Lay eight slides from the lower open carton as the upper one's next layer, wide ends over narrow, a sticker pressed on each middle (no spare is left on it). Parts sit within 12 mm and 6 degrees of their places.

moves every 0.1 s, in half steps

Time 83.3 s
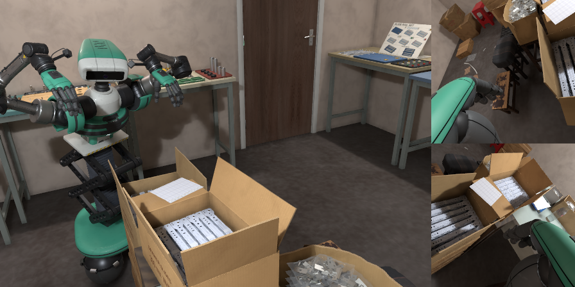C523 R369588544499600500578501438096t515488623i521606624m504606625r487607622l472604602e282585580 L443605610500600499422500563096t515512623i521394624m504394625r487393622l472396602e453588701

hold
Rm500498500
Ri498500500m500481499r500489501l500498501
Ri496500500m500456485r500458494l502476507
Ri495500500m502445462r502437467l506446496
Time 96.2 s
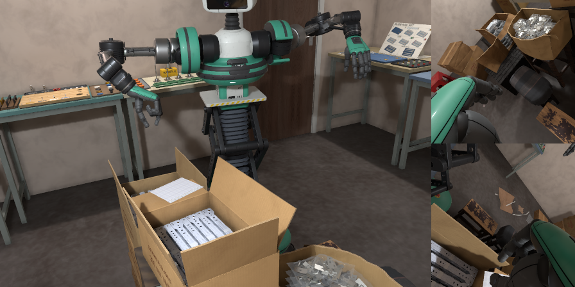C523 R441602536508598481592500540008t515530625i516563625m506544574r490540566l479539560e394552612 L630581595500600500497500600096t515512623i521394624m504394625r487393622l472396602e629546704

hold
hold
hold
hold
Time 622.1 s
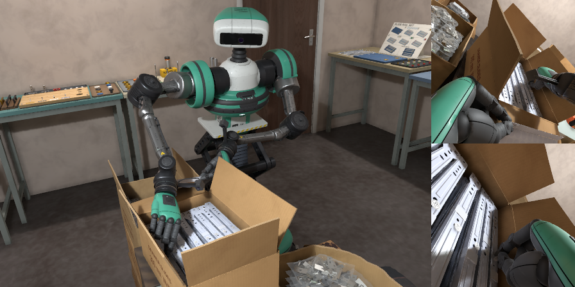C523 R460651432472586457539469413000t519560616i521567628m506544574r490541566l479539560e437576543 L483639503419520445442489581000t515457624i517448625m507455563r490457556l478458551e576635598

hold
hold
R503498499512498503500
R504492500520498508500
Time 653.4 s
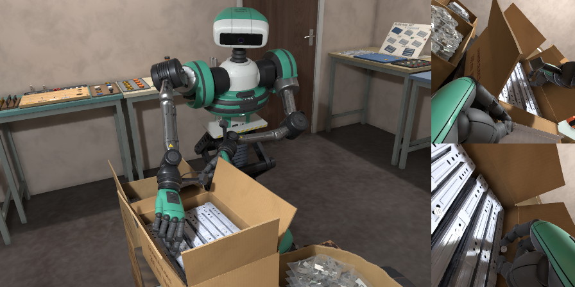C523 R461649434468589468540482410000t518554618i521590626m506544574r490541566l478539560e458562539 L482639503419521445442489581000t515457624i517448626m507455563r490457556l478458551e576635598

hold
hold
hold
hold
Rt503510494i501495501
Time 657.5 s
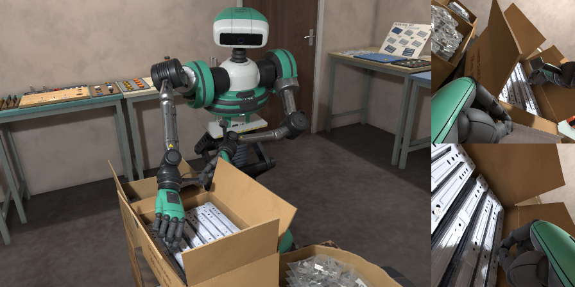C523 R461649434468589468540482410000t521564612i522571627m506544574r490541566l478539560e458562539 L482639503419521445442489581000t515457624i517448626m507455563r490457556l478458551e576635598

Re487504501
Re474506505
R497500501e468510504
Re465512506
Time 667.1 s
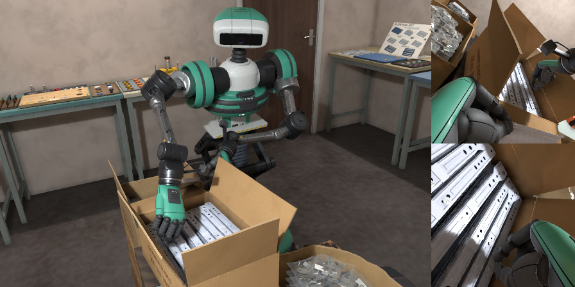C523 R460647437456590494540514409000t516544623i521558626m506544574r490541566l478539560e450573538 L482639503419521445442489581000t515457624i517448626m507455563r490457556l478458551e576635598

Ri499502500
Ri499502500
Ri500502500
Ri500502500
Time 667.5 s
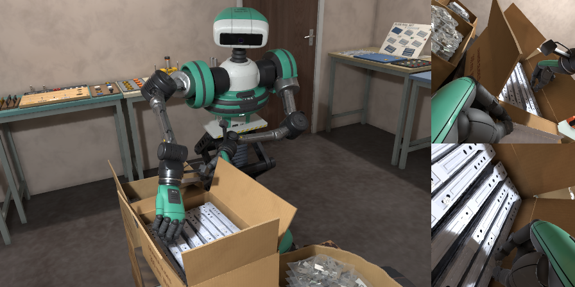C523 R460647437456590494540514409000t515540624i520561626m506544574r490541566l478539560e450573538 L482639503419521445442489581000t515457624i517448626m507455563r490457556l478458551e576635598

Ri500502500
Ri500502500
Ri500502500
Ri500502500
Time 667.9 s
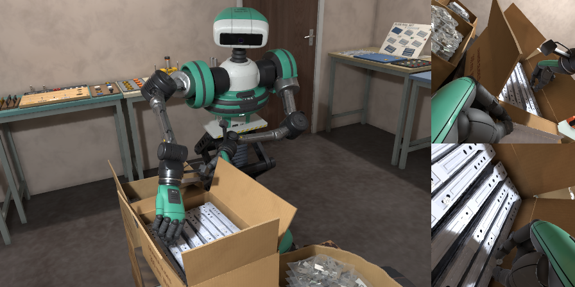C523 R460647437456590494540514409000t515540624i521564626m506544574r490541566l478539560e450573538 L482639503419521445442489581000t515457624i517448626m507455563r490457556l478458551e576635598

Ri500502500
Ri500502500
Ri500502500
Ri500502500
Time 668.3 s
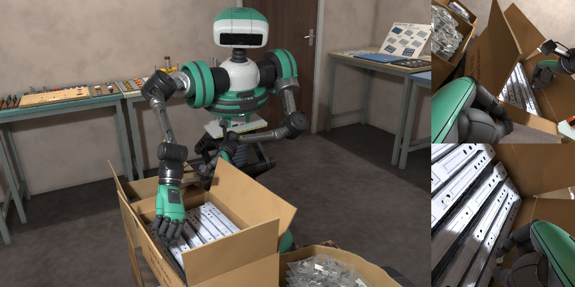C523 R460647437456590494540514409000t515540624i521566626m506544574r490541566l478539560e450573538 L482639503419521445442489581000t515457624i517448626m507455563r490457556l478458551e576635598

Ri500502500
Ri500502500
Ri500502500
Ri500502500
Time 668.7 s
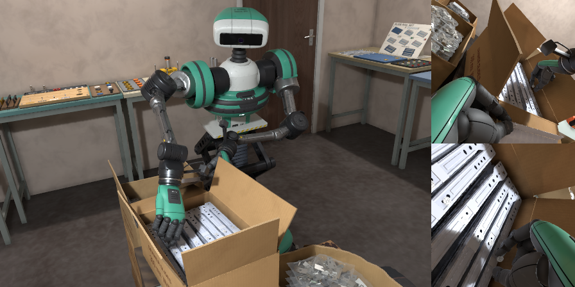C523 R460647437456590494540514409001t515540624i521568626m506544574r490541566l478539560e450573538 L482639503419521445442489581000t515457624i517448626m507455563r490457556l478458551e576635598

Ri500502500
Ri500502500
Ri500502499
Ri500502499
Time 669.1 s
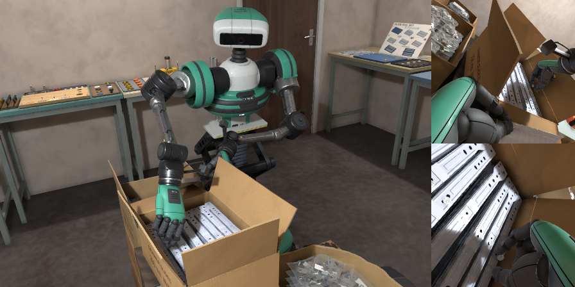C523 R460647437456590494540514409002t515540624i521571626m506544574r490541566l478539560e450573538 L482639503419521445442489581000t515457624i517448626m507455563r490457556l478458551e576635598

Ri500503500
Ri500504500
hold
hold
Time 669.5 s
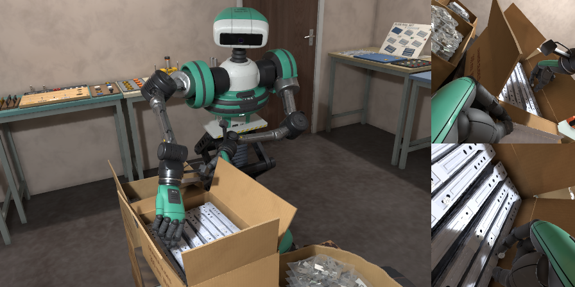C523 R460647437456590494540514409004t515540624i521575625m506544574r490541566l478539560e450573538 L482639503419521445442489581000t515457624i517448626m507455563r490457556l478458551e576635598

hold
Rt502510497i500505501
Rt502512496
Rt502511495i500505500
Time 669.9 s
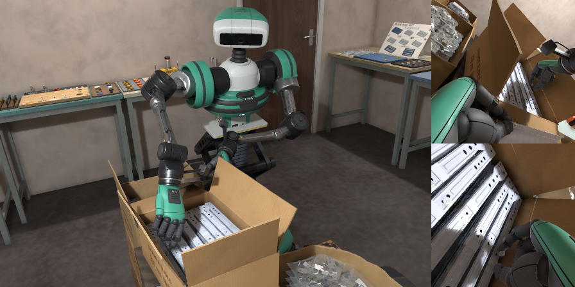C523 R460647437456590494540514409000t517547622i521579626m506544574r490541566l478539560e450573538 L482639503419521445442489581000t515457624i517448626m507455563r490457556l478458551e576635598

Rt502511495i500505500
Rt503511494i501505500
Rt503510494i501505500
Rt503510494i501505500
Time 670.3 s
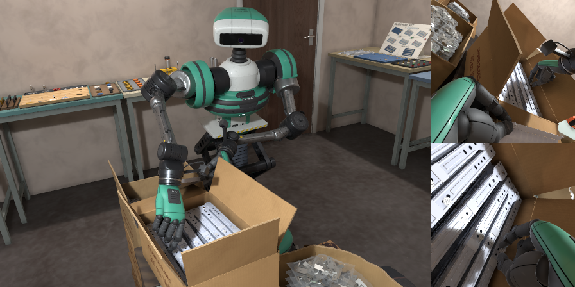C523 R460647437456590494540514409000t520560615i521585626m506544574r490541566l478539560e450573538 L482639503419521445442489581000t515457624i517448626m507455563r490457556l478458551e576635598

Rt502510493i500505500
Rt502509493i500505500 Lt503475488
Rt502509492i500505499
Rt502509492i500505499
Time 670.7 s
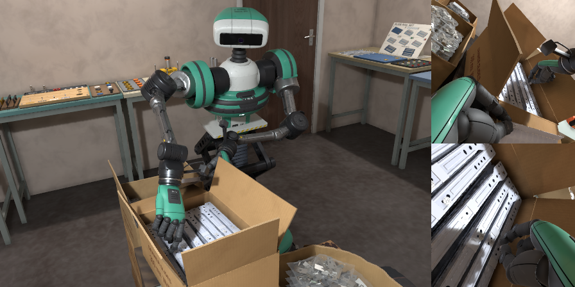C523 R460647437456590494540514409000t522570608i522591626m506544574r490541566l479539560e450573538 L482639503419521445442489581000t515457624i517448626m507455563r490457556l478458551e576635598

Rt501508491i500505499
Rt502507492i500505499
Rt502503495i501505499
R500498506498502499500i500505499
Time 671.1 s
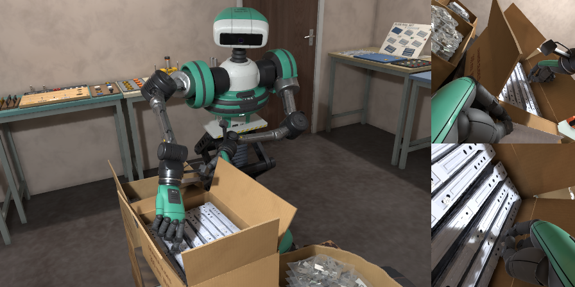C523 R460647437456590494540514409000t525579598i522597624m506544574r490541566l479539560e450573538 L482639503419521445442489581000t515457624i517448626m507455563r490457556l478458551e576635598

R497500512496506499500t501500499i500505499
R496500516496508499500t501501499i500505499
R496500516496508499500i501505499
R496500516496508499500t501501499i501505499
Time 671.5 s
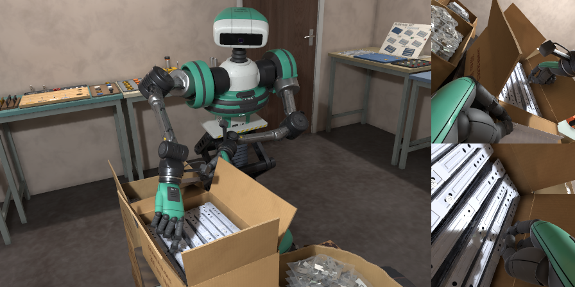C523 R459647440457590494536511407000t526580597i522603623m506544574r490541566l479539560e448569540 L482639503419520445442489581000t515457624i517448626m507455563r490457556l478458551e576635598

R496502516497508497500i500505498
R496500516497508497500i500505498
R496500516496508499500t501500500i500505498
R498500516496508499500i501505498
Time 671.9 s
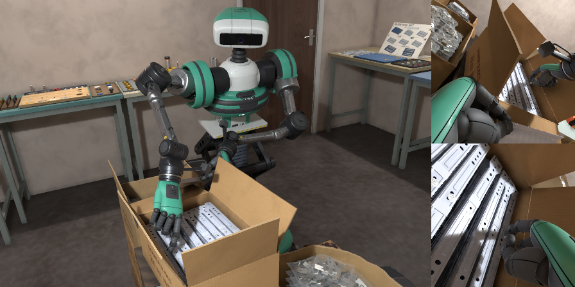C523 R458647443458591494530508405000t527580596i523610621m506544574r490541566l479539560e445566542 L482639503419520445442489581000t515457624i517448626m507455563r490457556l478458551e576635598

R498500516496508499500i501505498
R496500516496508499500t501500500i501505498e500482506
R496500516496508499500i500505498
R498500514496508499500i500505498
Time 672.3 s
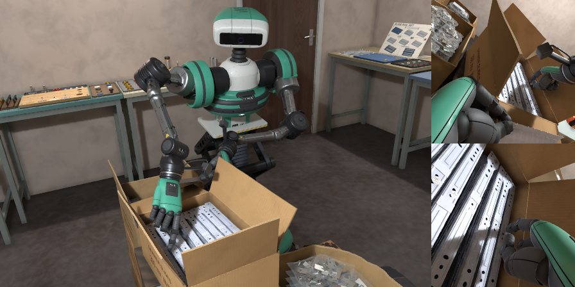C523 R457647446459591494525504403000t528580596i524616618m506544574r490541566l479539560e445563543 L482639503419520445442489581000t515457624i517448626m507455563r490457556l478458551e576635598

R496502516498508499500i500505498
R496500516496508499500i500505498
R496502516496508499500i500505497
R496500516496508499500i500505497
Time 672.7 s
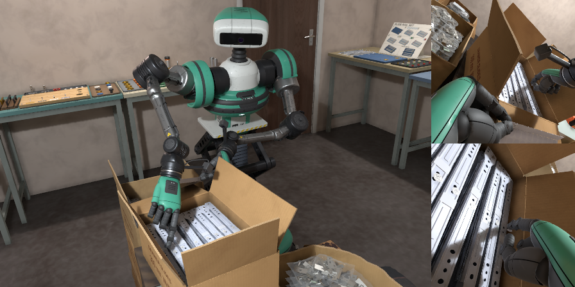C523 R457648449460591494520502402000t528580596i524622616m506544574r490541566l479539560e444560545 L482639503419521445442489581000t515457624i517448626m507455563r490457556l478458551e576635598

R496500516496508500500i500505497e491496505
R498500510i500505497e492500503
R500500504500502500500i500504497e495502502
hold
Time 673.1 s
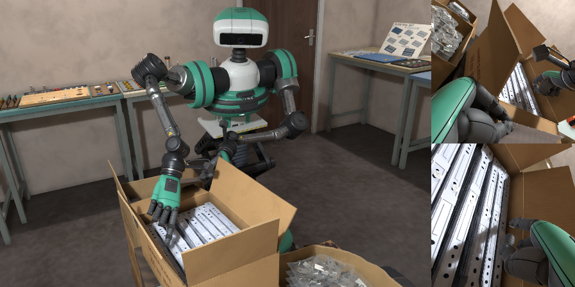C523 R456648452460591493515499401000t528580596i524629612m506544574r490541566l479539560e442560546 L482639503419521445442489581000t515457624i517448626m507455563r490457556l478458551e576635598

hold
Ri501502498
hold
hold
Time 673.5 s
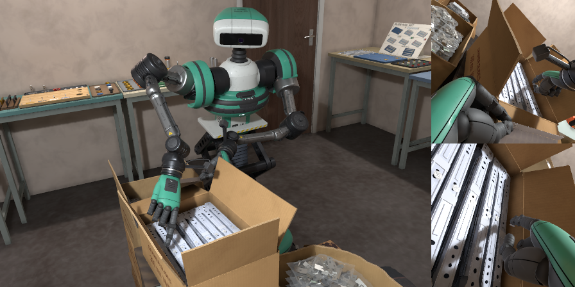C523 R456648452460591493515500401000t528580596i524631610m506544574r490541566l479539560e442560546 L482639503419520445442489581000t515457624i517448626m507455563r490457556l478458551e576635598

Ri500500501
hold
hold
Ri500501500
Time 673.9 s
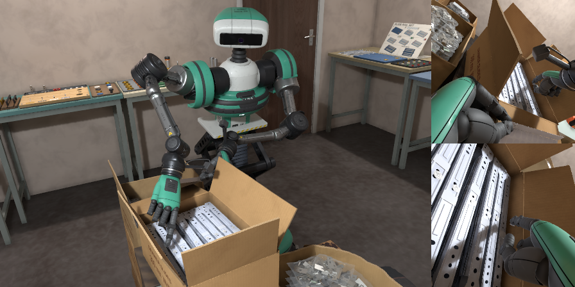C523 R456648452460591493515500401000t528580596i525631610m506544574r490541566l479539560e442560546 L482639503419521445442489581000t515457624i517448626m507455563r490457556l478458551e576635598

hold
Ri500502499
hold
hold
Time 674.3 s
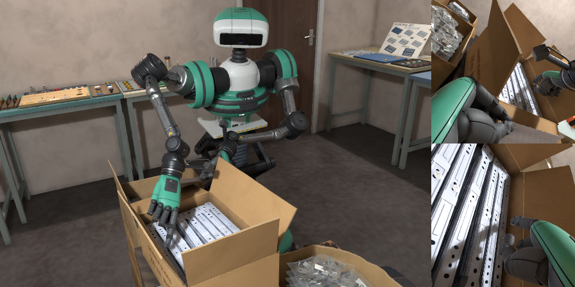C523 R456648452460591493515500401000t528580596i525632609m506544574r490541566l479539560e442560546 L482639503419521445442489581000t515457624i517448626m507455563r490457556l478458551e576635598

Ri500499500
Ri500499501
hold
hold
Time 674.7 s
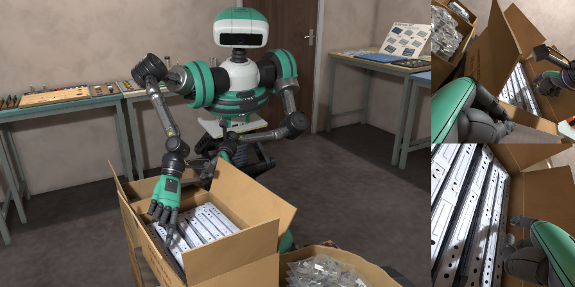C523 R456648452460591493515500401000t528580596i525632609m506544574r490541566l479539560e442560546 L482639503419521445442489581000t515457624i517448626m507455563r490457556l478458551e576635598

hold
Rt500498501i500501499
Rt500497503i498496503
Rt499492508
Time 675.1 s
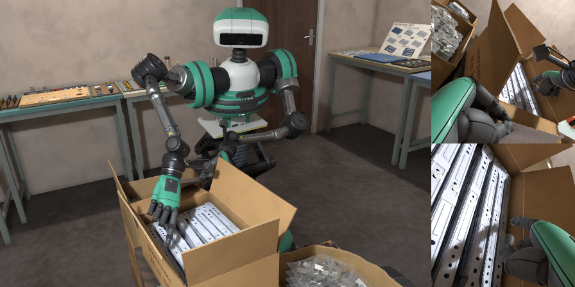C523 R456648452460591493515500401000t528578597i524631610m506544574r490541566l479539560e442560546 L482639503419521445442489581000t515457624i517448626m507455563r490457556l478458551e576635598

Rt499492508i499496503
Rt499492508i501495503
Rt499491508i501495503
Rt499492507i501495503
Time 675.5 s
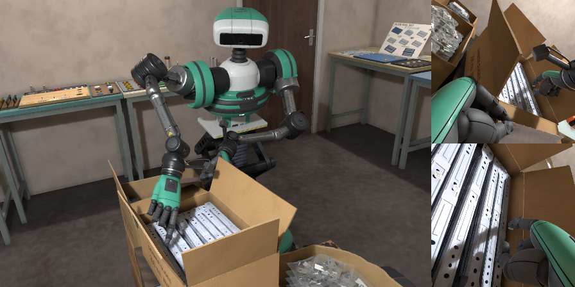C523 R456648452460591493515500401000t527569607i524624614m506544574r490541566l479539560e442560546 L482639503419521445442489581000t515457624i517448626m507455563r490457556l478458551e576635598

Rt499493506i500495503
Rt499494504i500495503
Rt499495503i500495503
Ri500495503
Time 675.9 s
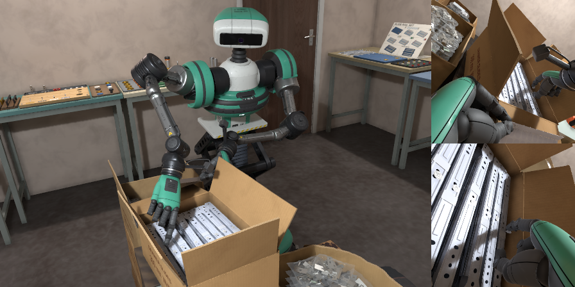C523 R456648452460591493515500401006t526560614i524618618m506544574r490541566l479539560e442560546 L482639503419521445442489581000t515457624i517448626m507455563r490457556l478458551e576635598

Rt499496501i499495502
Rt499496501i499495502
Rt499496501i499495502
Rt499496501i500495502
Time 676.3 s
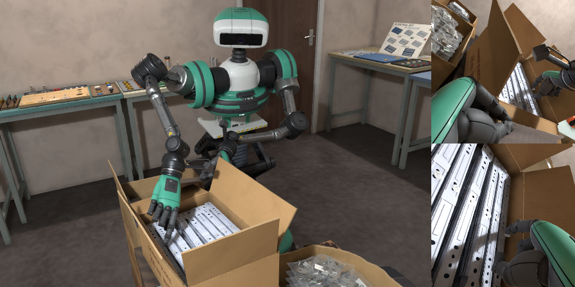C523 R456648452460591493515500401007t525556615i523612621m506544574r490541566l479539560e442560546 L482639503419521445442489581000t515457624i517448626m507455563r490457556l478458551e576635598

R500498494502498501500t499496501i500495502
R503498486506496500500t499496501i500495502
R506496481506494500500t499497501i500495501
R507496481506494500500t499498501i500495502
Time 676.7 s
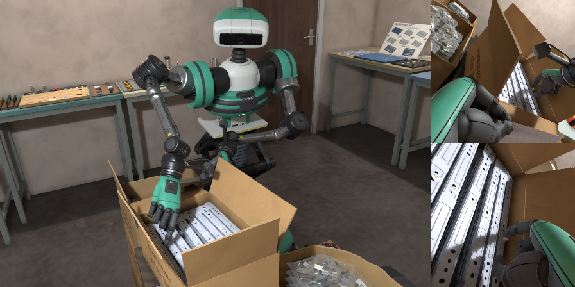C523 R457648449460591495518503402008t524551616i523606623m506544574r490541566l479539560e444561544 L482639503419521445442489581000t515457624i517448626m507455563r490457556l478458551e576635598

R505496483506494500500i500495502
R503496482506496500500t499499500i499495501
R503494482506496500500i499495501
R505496483506494500500t499500500i499495501
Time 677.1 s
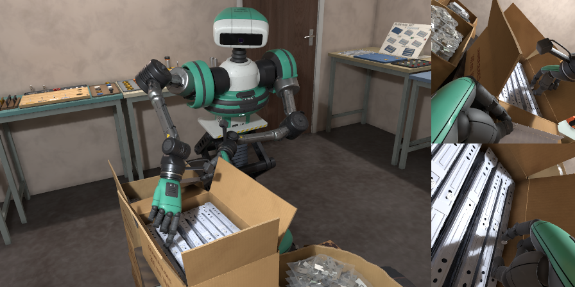C523 R458647445459591499521508403006t523550617i522599625m506544574r490541566l479539560e446565542 L482639503419521445442489581000t515457624i517448626m507455563r490457556l478458551e576635598

R506496481506494500500i500495501
R506496481506494500500i500495501
R505496483506494502500t498500501i500495501
R505496483506494502500t496498502i500495501
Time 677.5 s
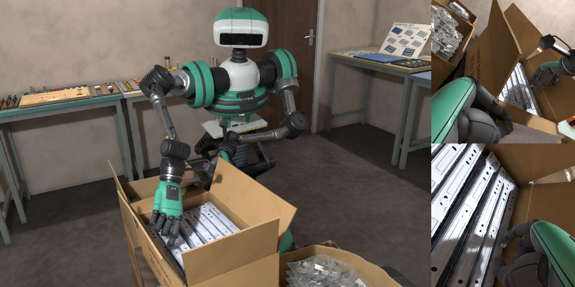C523 R459646442459591501525512404003t522551617i522594626m506544574r490541566l478539560e449569540 L482639503419521445442489581000t515457624i517448626m507455563r490457556l478458551e576635598

R505496483506496500500t496499502i500495500
R505496483506496500500t497499502i500495500
R503498488t498498502i499495500
Rt499497502i500495500
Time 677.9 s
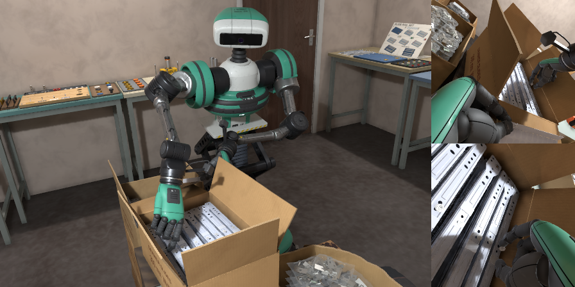C523 R460646438458591504528517406001t517549620i522587627m506544574r490541566l478539560e453574537 L482639503419521445442489581000t515457624i517448626m507455563r490457556l478458551e576635598

Rt499496502i500495500
Rt499497502i500495500
Ri499495500
Rt499499501
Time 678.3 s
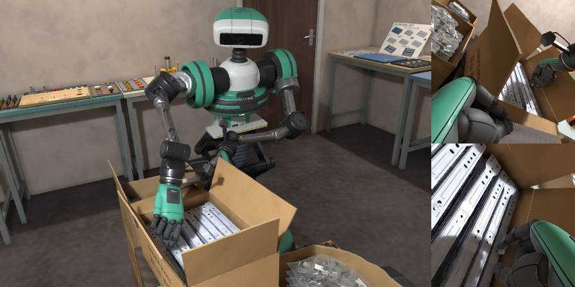C523 R460646438458591504528517406002t516545622i521580627m506544574r490541566l478539560e453574537 L482639503419521445442489581000t515457624i517448626m507455563r490457556l478458551e576635598

Rt500499501i500497500
hold
hold
Rt500499500
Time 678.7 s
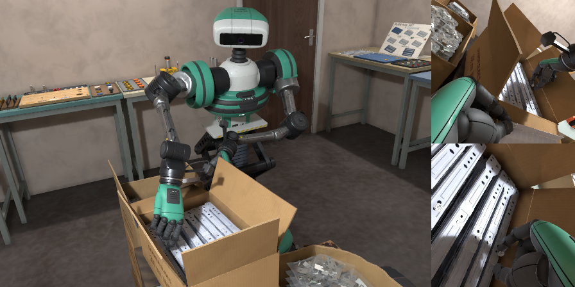C523 R459646438458591504528517406002t516543623i521578627m506544574r490541566l478539560e453573537 L482639503419521445442489581000t515457624i517448626m507455563r490457556l478458551e576635598

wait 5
Rt502511495
hold
Rt502511495
Rt502509495
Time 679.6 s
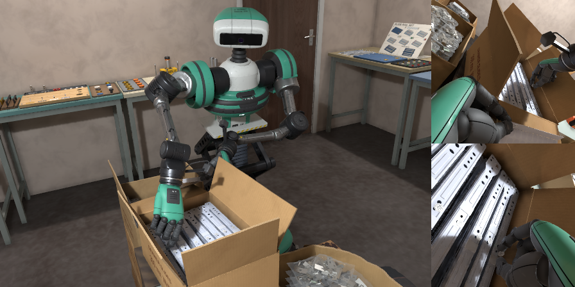C523 R459646438458591504528517406000t518553618i521578627m506544574r490541566l478539560e453573537 L482639503419521445442489581000t515457624i517448626m507455563r490457556l478458551e576635598

hold
hold
hold
hold
hold
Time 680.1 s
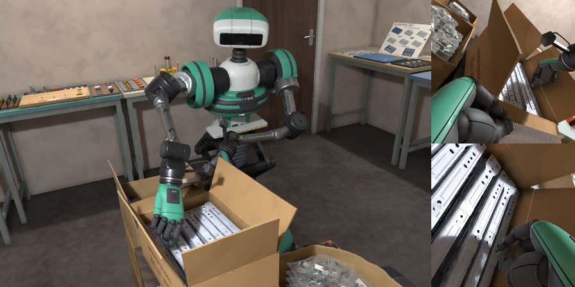C523 R459646438458591504528517406000t519559615i521578627m506544574r490541566l478539560e453573537 L482639503419521445442489581000t515457624i517448626m507455563r490457556l478458551e576635598

Ri500495499
Ri501496500
hold
Ri500498500
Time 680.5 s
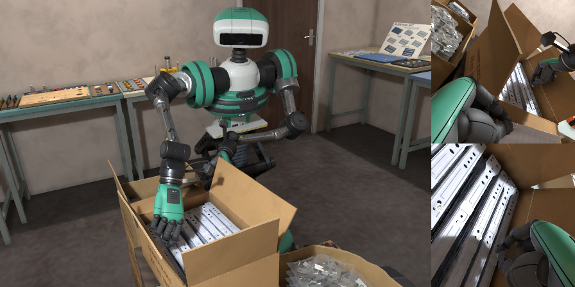C523 R459646438458591504528517406000t520559615i522574627m506544574r490541566l478539560e453573537 L482639503419521445442489581000t515457624i517448626m507455563r490457556l478458551e576635598

Ri500496500
hold
Rt500500501i500497500
Ri500496500
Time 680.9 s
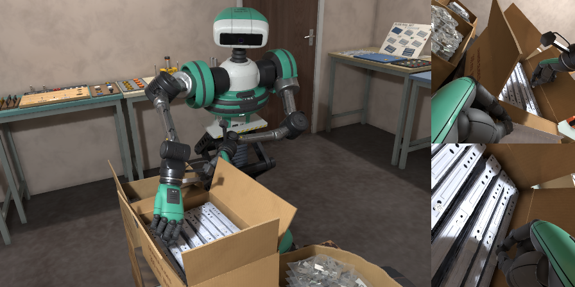C523 R459646438458591504528517406000t519559615i522570626m506544574r490541566l478539560e453573537 L482639503419521445442489581000t515457624i517448626m507455563r490457556l478458551e576635598

hold
Ri499496499
Ri499495499
Rt499500500i499495499
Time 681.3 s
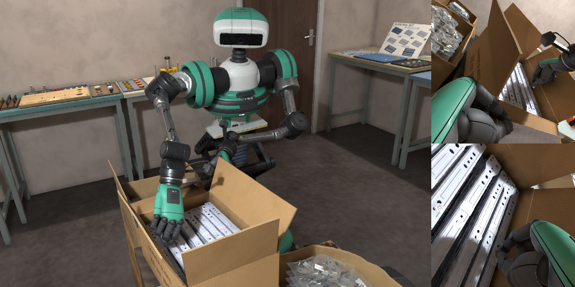C523 R459646438458591504528517406000t519559616i521566626m506544574r490541566l478539560e453573537 L482639503419521445442489581000t515457624i517448626m507455563r490457556l478458551e576635598

Rt499499501i499495499
R500500500496500499500t499498501i499495499
R500502500493500497500
R499502502491500496500i501495499
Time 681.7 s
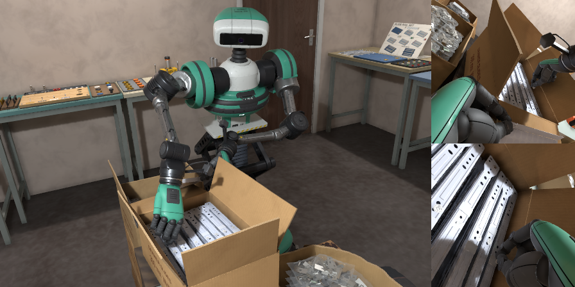C523 R460646438459591501528513405000t518557617i520564626m506544574r490541566l478539560e452573538 L482639503419520445442489581000t515457624i517448626m507455563r490457556l478458551e576635598

R499502502491500496500i501495499
R499502502491500496500
R499502502491500496500
R498502499489500496500
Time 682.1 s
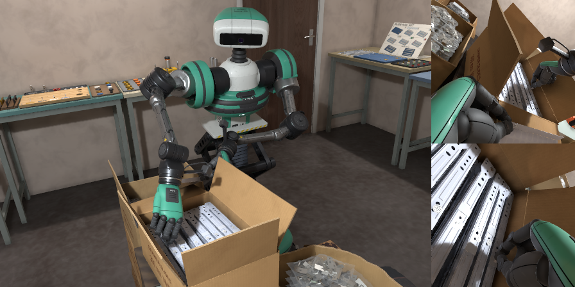C523 R459647438462592494529506404000t518556617i522562626m506544574r490541566l478539560e449570539 L482639503419520445442489581000t515457624i517448626m507455563r490457556l478458551e576635598

R500502500488500497500
R499502502490500498500
R499502502491500496500
R499502502491500496500
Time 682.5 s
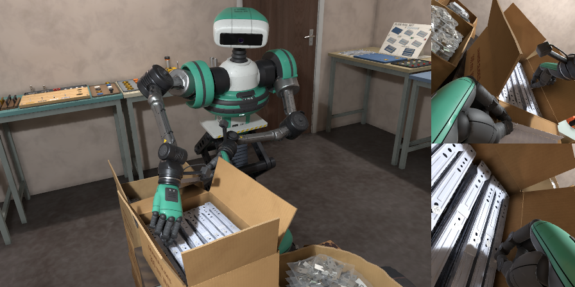C523 R459648437464592487529498404000t518556617i522562626m506544574r490541566l478539560e447568540 L482639503419520445442489581000t515457624i517448626m507455563r490457556l478458551e576635598

R500502500490500498500
R500502500490500498500e502486505
R499502502491500496500
R499502502491500496500
